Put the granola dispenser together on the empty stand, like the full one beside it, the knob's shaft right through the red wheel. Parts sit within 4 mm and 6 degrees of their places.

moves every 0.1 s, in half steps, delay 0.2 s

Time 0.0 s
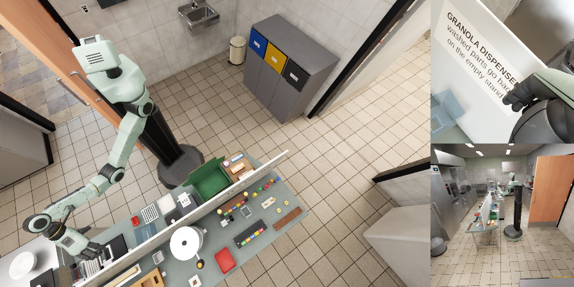C565 R336741231500600500572500431115t519487648i527625649m505626650r484626645e345728313

hold
Rm500498500
Ri497500500m500477498r500488501
Ri495500500m501448482r500451492
Ri493500499m502435455r502430465
Rm502452449r503439437
Rm502479463r504471444
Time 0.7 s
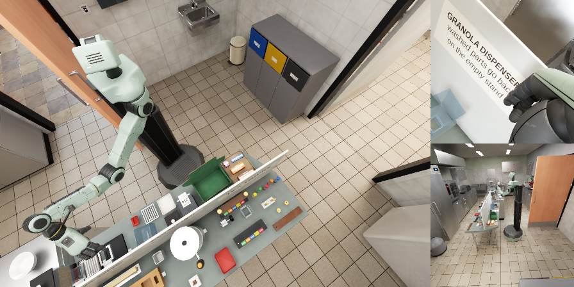C565 R336741231500600500572500431099t519487648i524624649m506587641r483594644e345728313

Rm501495485
Rm501498492r500500491
Ri499500500m500499494
R504504504500502498500t500503501i500497500
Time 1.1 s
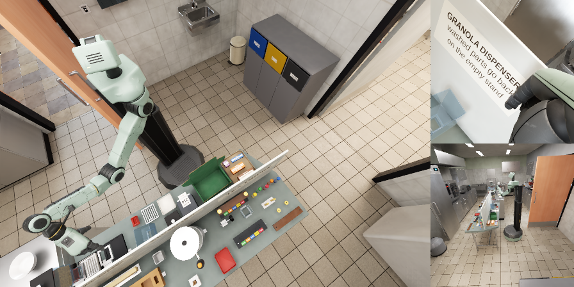C565 R336741231500600500572500431081t520487647i520621650m508553595r487549581e345728313

R508510512500506494500t500507501i500494500
R517522529502514488500t500510501i500491500
R528538547505522480500t500511501i500491500
R538550562505530474500t500510500i500490500
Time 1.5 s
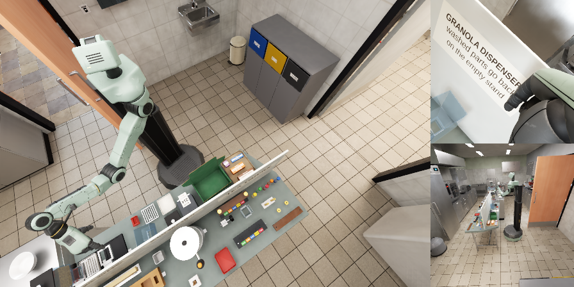C565 R337743233503600500570498428073t520492649i520615650m508552590r487549580e346730314

R541556570505534470500t500511500i500496500
R543558574507534468500i500496500
R545558574507534466500t500507500i500491500m500500499r500500498
R543556572507534468500t500499500i500499500m500501500r500500499
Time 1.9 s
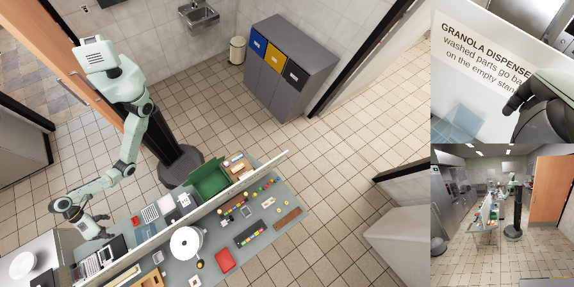C565 R346753247523597501550489414055t520505649i520606650m508552589r487549580e349749327

R543554572507532470500t500501500i500501500
R543554572509532470500i500503500m500500501r500500501
R543554572509532468500
R541552570507532470500
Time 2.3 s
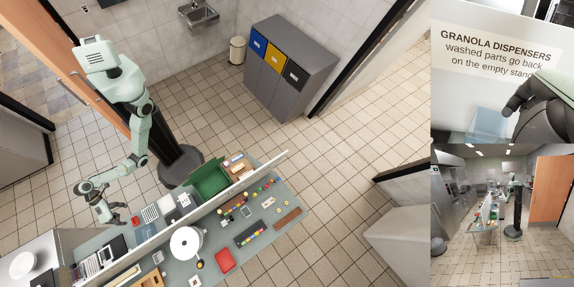C565 R356765262544590497523485404051t520508649i520604650m508553589r487549579e359768347

R539550568507532472500
R541548568509530472500
R541548566509530472500
R540546564507528474500
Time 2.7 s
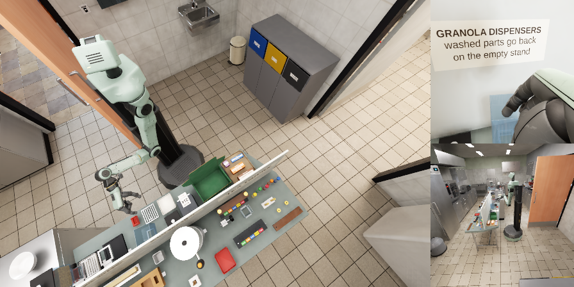C565 R366776277561578488495489401050t520509649i520603650m508552590r487549580e372779370

R538544562507528476500
R528534549507522480500
R519520529504512488500
R508510512504506494500
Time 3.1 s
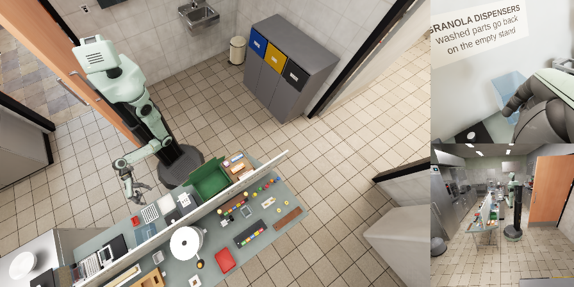C565 R375785291571567477472497404050t520509649i520603650m508552590r487549580e389783392

R502504504502502498500
hold
R500500500
hold
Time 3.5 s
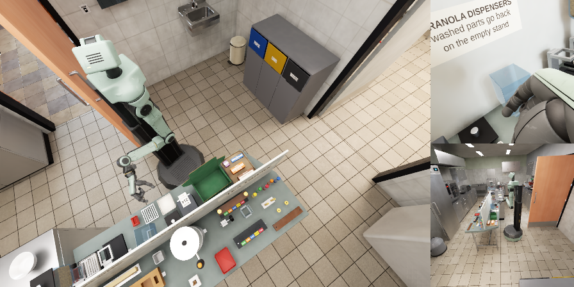C565 R377787293573564475468500405050t520509649i520603650m508552590r487549580e395783398

B500500498
B500500494
B500500487
B501500480
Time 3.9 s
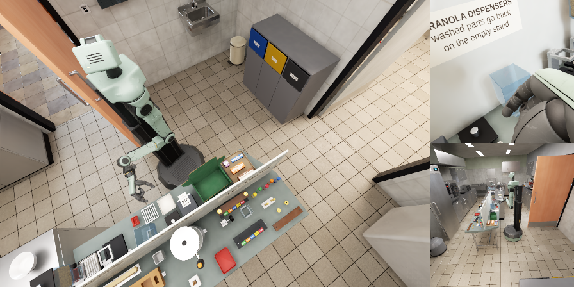C565 R376787293573564475468500405050t520509649i520603650m508552590r487549580e395783398

B501500474
B501500468
R498500500 B501500462
B501500457
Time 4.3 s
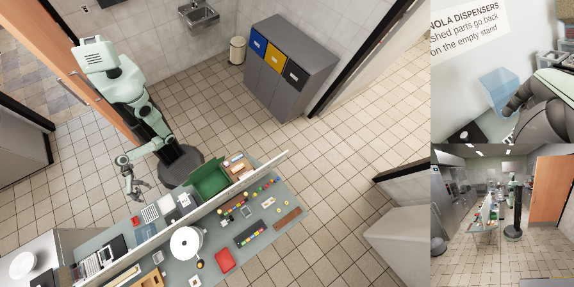C565 R369787293571564471462500408050t520509649i520603650m508552590r487549580e394783397

B501500452
B502500448
B502500444
B502500441
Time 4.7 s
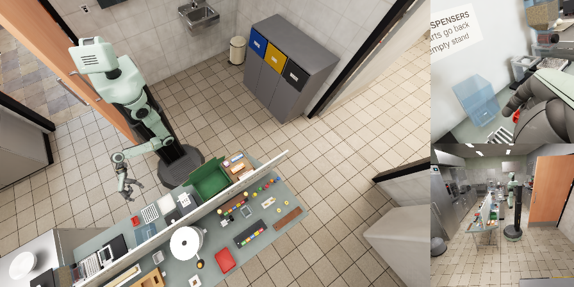C565 R354787295566564461449500414050t520509649i520603650m508552590r487549580e393783394

B502500438
B502500435
B502500433
R498500500 B502500432
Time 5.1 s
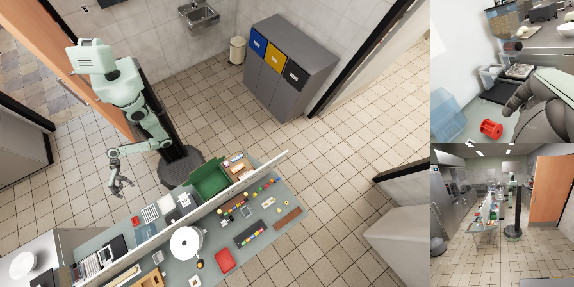C565 R335787300558564450434500424050t520509649i520603650m508552590r487549580e392783390

B502500431
B502500431
B502500432
B502500434
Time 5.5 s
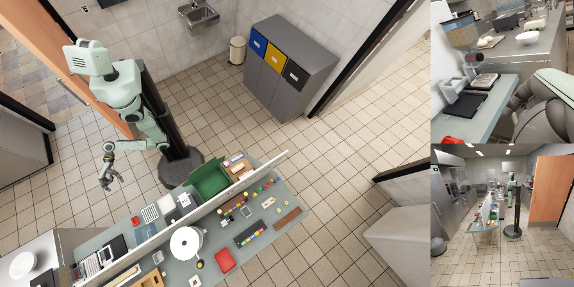C565 R314787310546564439420500440050t520509649i520603650m508552590r487549580e388783386

B502500436
B502500438
B502500441
B502500445
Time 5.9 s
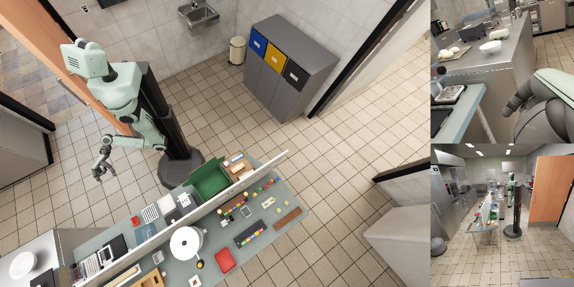C565 R296787323533564431410500457050t520509649i520603650m508552590r487549580e385783383

B502500449
B501500453
R502500498 B501500457
B501500463
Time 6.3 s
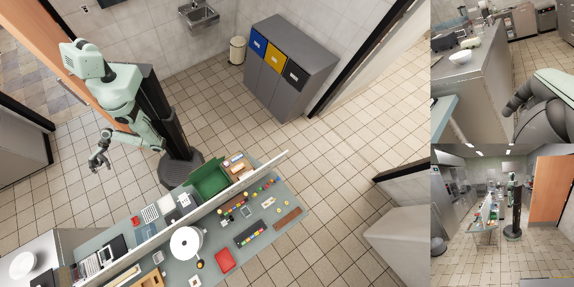C565 R284787337521564426404500473050t520509649i520603650m508552590r487549580e381783381

B501500469
B501500476
B501500482
B501500488
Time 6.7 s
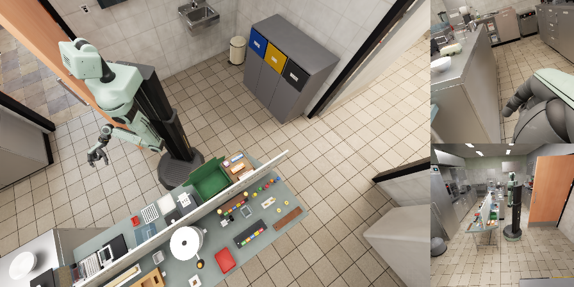C565 R278787346513564424401500483050t520509649i520603650m508552590r487549580e379783380

B500500494
hold
hold
hold
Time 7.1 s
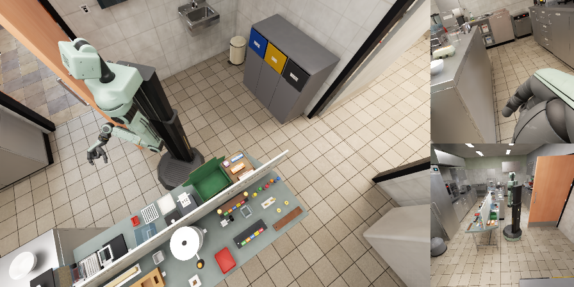C565 R276787349511564424401500486050t520509649i520603650m508552590r487549580e378783380

hold
B498500498
B495500494
B490500488
B484500482
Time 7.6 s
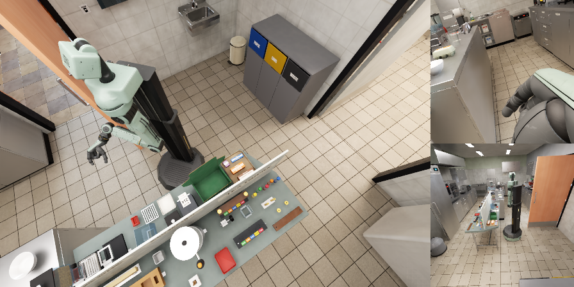C565 R276787350510564424401500486050t520509649i520603650m508552590r487549580e378783380

B479500476
B474501471
B470501466
R500500502 B466501462
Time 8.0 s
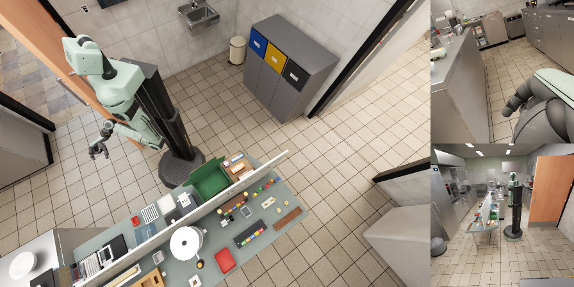C565 R276787361507564424400500491050t520509649i520603650m508552590r487549580e379783386

B462501458
B458502452
R502498502 B454502447
R502498504 B451503445
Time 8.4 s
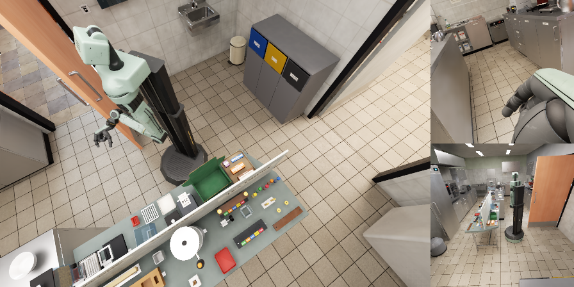C565 R277787386498564423400500503050t520509649i520603650m508552590r487549580e382783400

B448503442
B445503440
B443503438
B442504434
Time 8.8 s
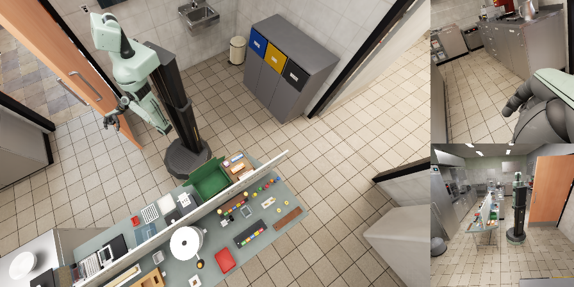C565 R284787424485564425402500520050t520509649i520603650m508552590r487549580e390783419

B441504432
B439504433
B438504433
B438504431
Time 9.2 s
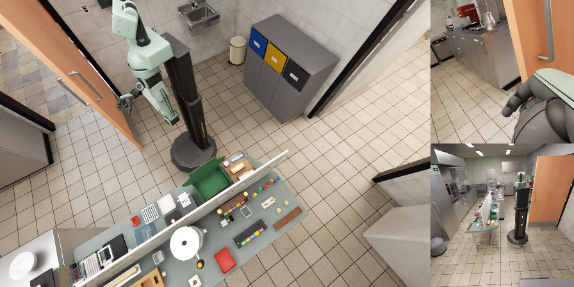C565 R300787466470564429408500539050t520509649i520603650m508552590r487549580e403783439

B439504431
B440504432
B441504434
B442504436
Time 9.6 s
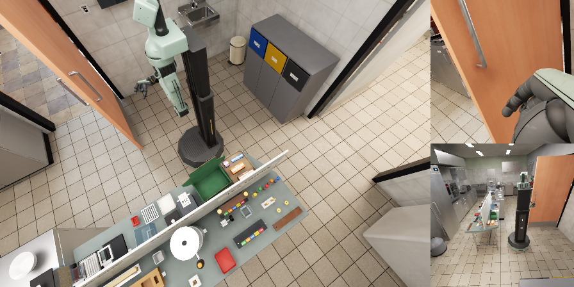C565 R326787505456564437418500558050t520509649i520603650m508552590r487549580e421783458

B444504439
B446504441
B449503444
R498500498 B452503448
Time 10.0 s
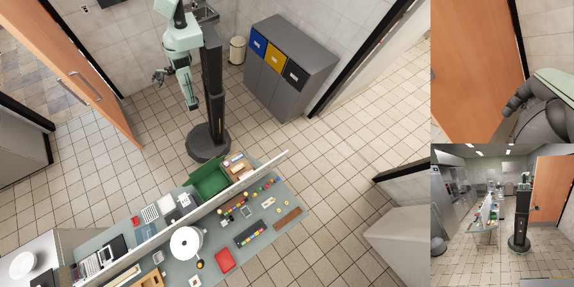C565 R358787537444564447432500573050t520509649i520603650m508552590r487549580e441783471

B456503451
B460503455
B464502461
B467502466
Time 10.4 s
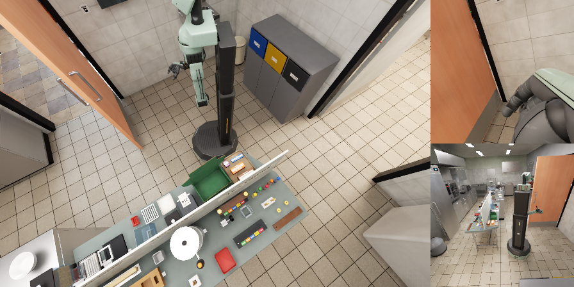C565 R389787558436564458445500584050t520509649i520603650m508552590r487549580e460783479

B471502470
R498500498 B476501476
B482501483
B487501487
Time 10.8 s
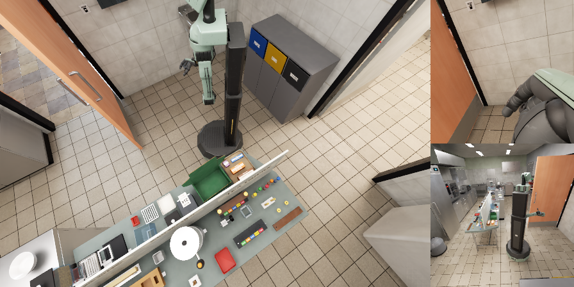C565 R413787569431564466456500590050t520509649i520603650m508552590r487549580e474783482

B491501491
hold
hold
hold
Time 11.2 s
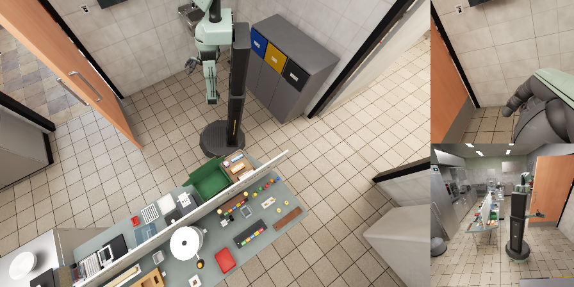C565 R423787572430564469459500591050t520509649i520603650m508552590r487549580e480783483

hold
hold
hold
hold
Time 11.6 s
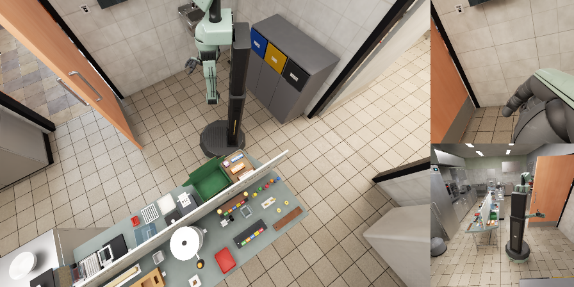C565 R422787572430564469459500591050t520509649i520603650m508552590r487549580e480783483

hold
hold
B500500500
B498500499
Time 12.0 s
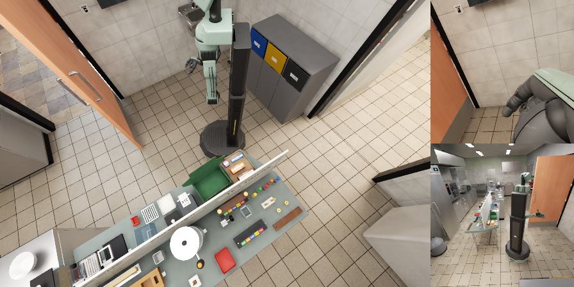C565 R423787573430564469460500591050t520509649i520603650m508552590r487549580e480783483

B495500497
B492500496
B489500495
B486500494
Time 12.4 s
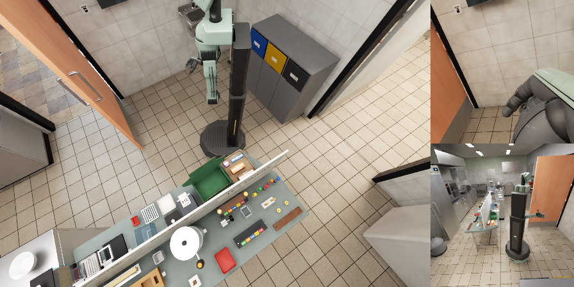C565 R424787573430564470460500592050t520509649i520603650m508552590r487549580e481783483

B483500493
B480500492
B477500490
B475500488
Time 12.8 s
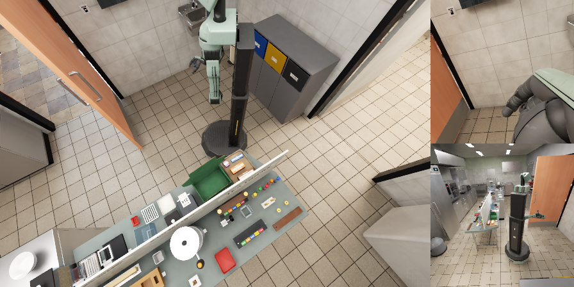C565 R433787575429564472463500593050t520509649i520603650m508552590r487549580e487783484

B472500487
B470500485
B467500484
B464500482
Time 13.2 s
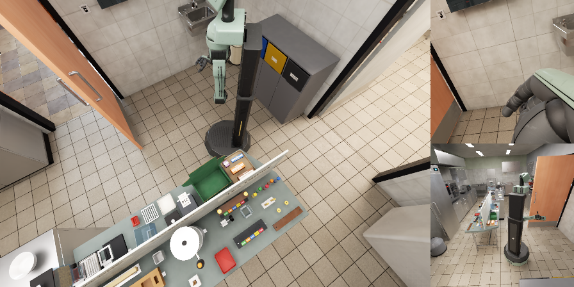C565 R448787578427564475468500595050t520509649i520603650m508552590r487549580e497783484

B461500479
B459500476
R502500500 B457500474
B455500472
